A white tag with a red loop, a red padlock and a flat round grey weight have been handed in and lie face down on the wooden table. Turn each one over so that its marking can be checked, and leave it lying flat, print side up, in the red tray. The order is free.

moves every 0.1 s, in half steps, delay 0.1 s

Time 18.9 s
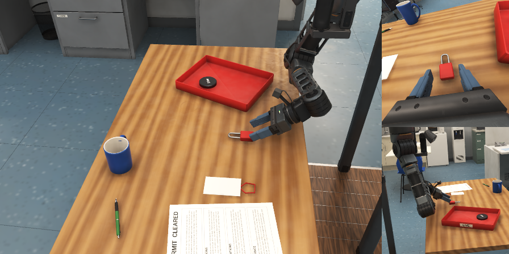C540 R544708495418555513516500599060e601685576

R499508502500500500497
R499510502500500500497
R499510502500500500497
R500508500500500500497
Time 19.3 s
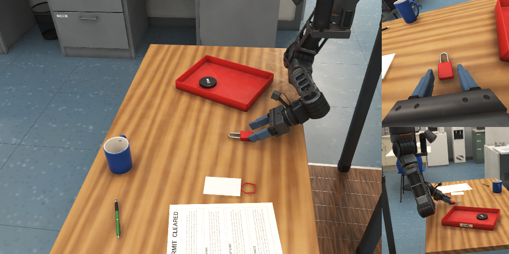C540 R543710496418555513515500599055e600685577

R500508500500500500497
R500508500500500500497
R500506500
hold
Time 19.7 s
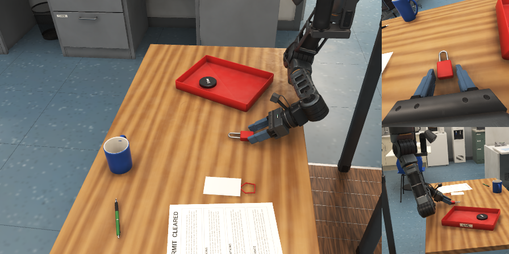C540 R543712496418555513516500599051e600684577

hold
R503498499
hold
Re492498502
R500502500
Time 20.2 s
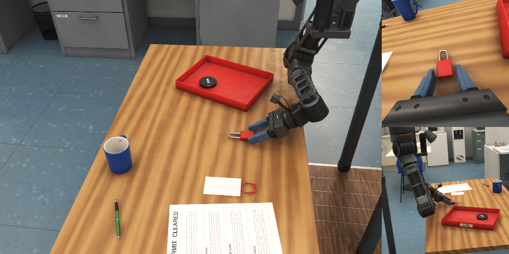C540 R543713496418555513515500599051e599684577

R500504500
R502498501
hold
hold
hold
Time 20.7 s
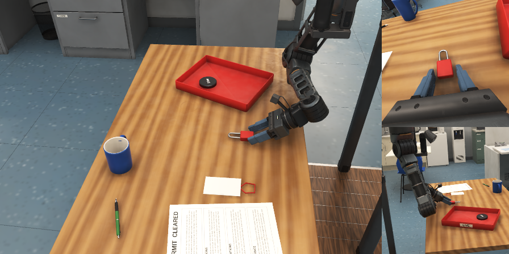C540 R543713496418555513515500599050e599684577

hold
hold
R500498500500500500497
hold
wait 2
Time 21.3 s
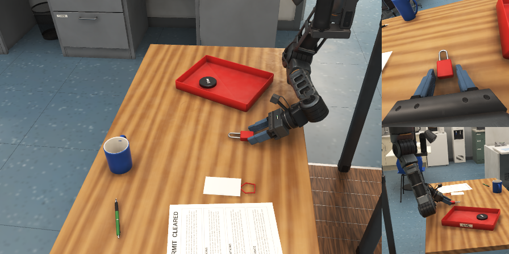C540 R543713496418555513515500599050e599684577

hold
R501496498500500500497
hold
R503498499499500502497
